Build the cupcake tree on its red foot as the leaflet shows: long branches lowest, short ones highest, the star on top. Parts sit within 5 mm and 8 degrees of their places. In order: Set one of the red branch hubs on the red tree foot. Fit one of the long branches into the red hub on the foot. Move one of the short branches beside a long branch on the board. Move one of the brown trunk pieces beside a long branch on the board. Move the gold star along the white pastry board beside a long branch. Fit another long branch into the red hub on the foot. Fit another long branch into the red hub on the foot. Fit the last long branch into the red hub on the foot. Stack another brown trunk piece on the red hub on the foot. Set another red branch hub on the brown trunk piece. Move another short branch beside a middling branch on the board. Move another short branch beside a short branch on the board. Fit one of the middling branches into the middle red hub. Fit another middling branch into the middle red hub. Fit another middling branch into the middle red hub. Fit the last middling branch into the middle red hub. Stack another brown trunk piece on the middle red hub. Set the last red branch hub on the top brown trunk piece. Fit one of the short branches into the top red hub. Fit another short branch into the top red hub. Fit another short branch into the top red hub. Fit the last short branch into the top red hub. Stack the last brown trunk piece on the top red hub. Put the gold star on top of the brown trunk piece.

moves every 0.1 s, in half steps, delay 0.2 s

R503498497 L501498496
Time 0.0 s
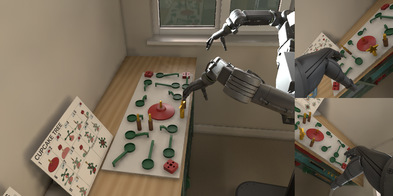C535 R588667607500600500404500527081t513490603i518589604m503590605r489590602l476588586e684637614 L544683512500600500596500473081t513510603i518411604m503410605r489410602l476412586e568618432

hold
Li501500500r500509501l500502501
Lm501500500r500536496l502520506
Li502500500m502500500r502554473l505545497
Lr502546457l506553474
Lr502523461l504535460
Lr501504479
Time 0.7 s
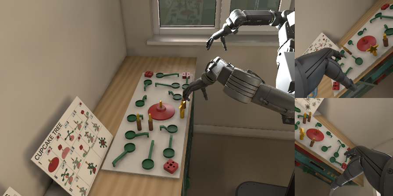C535 R588667607500600500404500527081t513490603i518589604m503590605r489590602l476588586e684637614 L544683512500600500596500473081t513510603i519411604m504410605r489444598l478432591e568618432

Ll500499486
Li500501500r500499495l500499496
L495508490t500495501i500505501m500505500l500500498
L488520476500504500500
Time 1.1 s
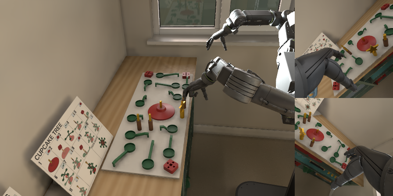C535 R588667607500600500404500527081t513490603i518589604m503590605r489590602l476588586e684637614 L544683512500600500596500473081t513511603i520411604m505410605r492467559l482467552e568618432

L473540453502508501500t500496501
L458556431502512501500
L445572413500518500500e496554415
R501498496 L436584399500524500500e502564404
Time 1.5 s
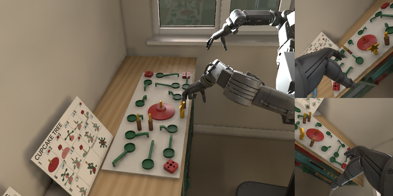C535 R588667608500600500404500527081t513490603i518589604m503590605r489590602l476588586e684637614 L541687508500600500595500470078t513506604i520416605m505415605r492466555l482467550e567622426

L433590394500528500500e508574400
L432592391500530500500e513588398
L431592388499530502500e520598403
L431594388499530502500e523592417
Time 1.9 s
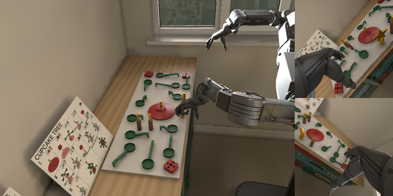C535 R588667607500600500404500527081t513490603i518589604m503590605r489590602l476588586e684637614 L532699494501600500591500459078t513506604i520416605m505415605r492466555l482467550e567630414

L432592391501530503500e525580433
L435588394501528503500e524564449
L440578405501522503500e516548468
L448566416499516502500e509538482
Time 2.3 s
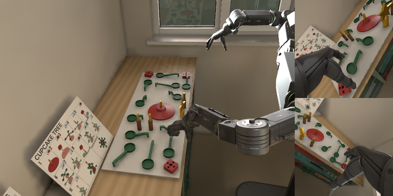C535 R588667607500600500404500527081t513490603i518589604m503590605r489590602l476588586e684637614 L519717474501600500581500442078t513506604i520416605m505415605r492466555l482467550e571648397

L458552435499512502500e503528493
L469540452e501522496
L482524470e501514498
L492512482500502500500e500506500
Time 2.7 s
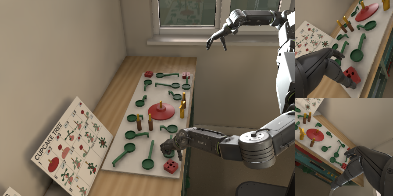C535 R588667607500600500404500527081t513490603i518589604m503590605r489590602l476588586e684637614 L510728461500600500575500434078t513506604i520416605m505415605r492466555l482467550e573653395

hold
hold
hold
hold
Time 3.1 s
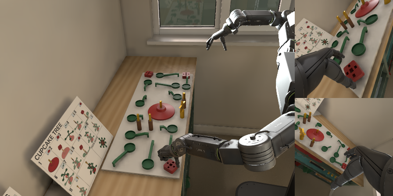C535 R588667607500600500404500527081t513490603i518589604m503590605r489590602l476588586e684637614 L508730458500600500574500433078t513506604i520416605m505415605r492466555l482467550e573654394

hold
hold
hold
L504498500
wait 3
Lt500499500i500501500
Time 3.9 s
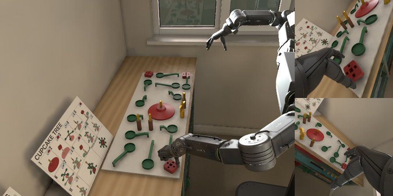C535 R588667607500600500404500527081t513490603i518589604m503590605r489590602l476588586e684637614 L509730458500600500574500433078t513506604i520416605m505415605r492466555l482467550e573654394

L503508499t500495500i500505500m500505500
L504520500t500495500i500505500
L504532500t500495500i500505500m500505500e497526501
L503540499t500496500i500505500m500505500
L503536497t500495500i500505500m500505500
